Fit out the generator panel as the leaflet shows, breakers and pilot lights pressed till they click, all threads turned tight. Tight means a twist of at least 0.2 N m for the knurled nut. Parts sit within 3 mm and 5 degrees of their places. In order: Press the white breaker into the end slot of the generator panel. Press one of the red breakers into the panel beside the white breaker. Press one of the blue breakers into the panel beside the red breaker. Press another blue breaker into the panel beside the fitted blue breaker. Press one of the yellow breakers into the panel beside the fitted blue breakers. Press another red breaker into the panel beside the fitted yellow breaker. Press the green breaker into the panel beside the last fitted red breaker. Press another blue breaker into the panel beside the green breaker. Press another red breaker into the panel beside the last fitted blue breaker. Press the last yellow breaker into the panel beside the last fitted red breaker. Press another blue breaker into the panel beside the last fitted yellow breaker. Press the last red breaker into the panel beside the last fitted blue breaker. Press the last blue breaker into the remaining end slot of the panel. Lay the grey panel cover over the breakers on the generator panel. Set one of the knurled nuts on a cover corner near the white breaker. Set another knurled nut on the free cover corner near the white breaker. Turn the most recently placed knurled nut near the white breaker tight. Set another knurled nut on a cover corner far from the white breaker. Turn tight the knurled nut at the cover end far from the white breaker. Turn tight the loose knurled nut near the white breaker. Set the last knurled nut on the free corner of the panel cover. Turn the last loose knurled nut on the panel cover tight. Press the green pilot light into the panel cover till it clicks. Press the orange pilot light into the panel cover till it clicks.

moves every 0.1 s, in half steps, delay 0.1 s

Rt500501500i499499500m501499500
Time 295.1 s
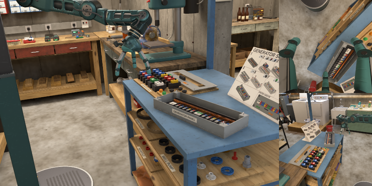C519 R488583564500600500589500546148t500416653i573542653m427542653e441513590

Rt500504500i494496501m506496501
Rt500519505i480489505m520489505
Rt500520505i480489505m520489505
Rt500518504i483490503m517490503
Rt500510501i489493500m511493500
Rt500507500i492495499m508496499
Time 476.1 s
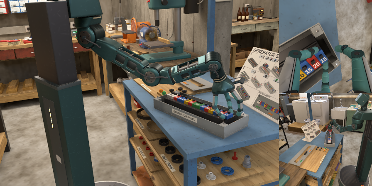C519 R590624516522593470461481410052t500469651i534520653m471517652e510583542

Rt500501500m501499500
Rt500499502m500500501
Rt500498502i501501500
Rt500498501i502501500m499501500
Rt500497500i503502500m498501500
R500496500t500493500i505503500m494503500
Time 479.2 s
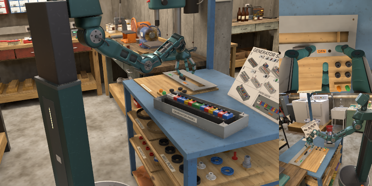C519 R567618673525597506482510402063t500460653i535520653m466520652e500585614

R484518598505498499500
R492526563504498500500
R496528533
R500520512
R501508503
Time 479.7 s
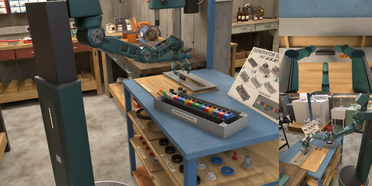C519 R564624688524597508483512402063t500460653i535520653m466520652e499577622

hold
hold
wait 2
R501500498
R503500499
hold
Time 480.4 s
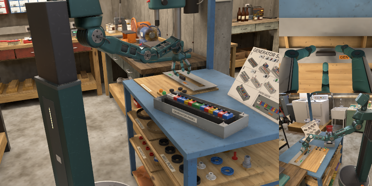C519 R565624688524597508483513402063t500460653i535520653m466520652e499577622

hold
hold
R500514500t500506500i495497500m505497500
R501530498501498498500t500511500i490494500m509495500
R501536498t500505499i494497499m505497499
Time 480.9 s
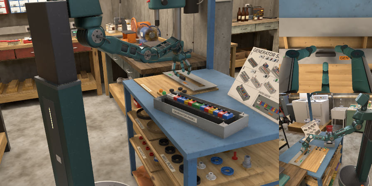C519 R565627688525597509484513402052t500466653i530517653m470517652e499577622

R501530498t500514495i482490493m518490493
R502514501t500503500i497498500m503498500
Rt500507499i492495498m507496498
Rt500515494i482490491m517490492
Rt500497501i504502502m496502502
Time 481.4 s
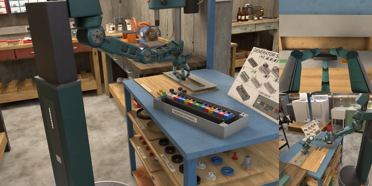C519 R565631688525596509484513402021t500480649i514508648m483510649e499578621

Rt500495503i506504504
Rt500497504i503502504
Rt500502501i499499501
Rt500504501i497498501
Rt500504500i497498500
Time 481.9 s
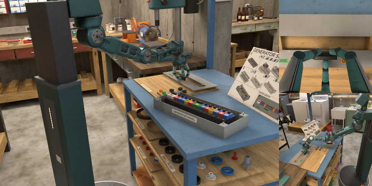C519 R565631688525596509484513402030t500479652i518510652m476514652e499578621

Rt500505500i496498500
Rt500505500i496498500
Rt500505500i496498500
Rt500505500i496498500
Rt500505500i496498500
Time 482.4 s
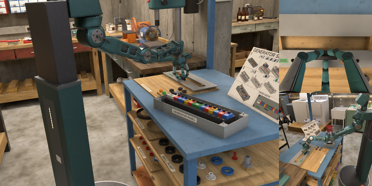C519 R565631688525596509484513402021t500486653i512507652m476514652e499578621

Rt500505500i496498500
Rt500506500i495497500
Rt500506499
Rt500506499i495497499
Rt500506497i493496496m506496498
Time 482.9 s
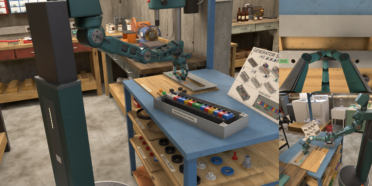C519 R565631688525596509484513402013t500492653i508505653m476514652e499578622

Rt500514492i484491489m516491493
Rt500516491i481489487m518489492
Rt500516490i481489486m517490491
Rt500519488i477487483m520489489
Rt500521486i474485479m523487486
Rm523487487
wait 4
R500496500
hold
hold
R500494500
R500484500e500488500
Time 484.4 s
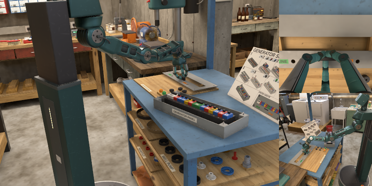C519 R565631688525596509484513402006t500494652i506503652m481511650e499578621

R500472500t500522485i473485478m524486485e500474500
R500456500t500525483i470483474m527484482e500460500
R498444499t500528480i468481470m530483479e500456500
R500432500t500529479i466481468m532482477e500454500
R498438499e500458500
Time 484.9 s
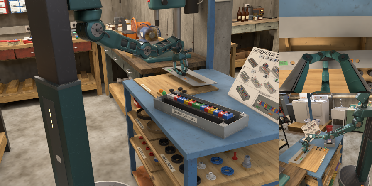C519 R565620688525597509484513402006t500495652i505503652m481511650e499568622

R500444500e500458500
R498454499e500458500
R500450500e500456500
R498454499e500458500
R498452499e500458500
